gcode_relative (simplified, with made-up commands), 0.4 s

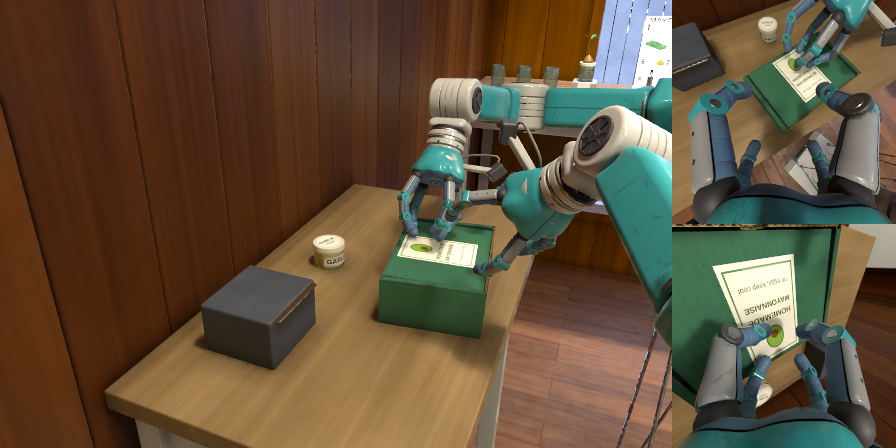R 516 -61 105, 19 56 -81, 84 34 43, 40, tips 0 -27 123, 26 0 123, 0 26 123, -32 0 124. L 441 75 169, 47 -56 -68, -18 -82 55, 90, tips 0 52 123, 52 0 123, 0 -51 124, -52 0 123. Base. Camera 537 741 486, 13 -90 -42, -99 -14 -2

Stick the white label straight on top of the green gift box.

T1 G91 G1 X0.3 Y0.0 Z-1.6 A0.1 B-0.4 C0.0 S40.5
T2 G91 G1 X14.2 Y44.5 Z12.3 A0.4 B-2.0 C-13.6 S90.0
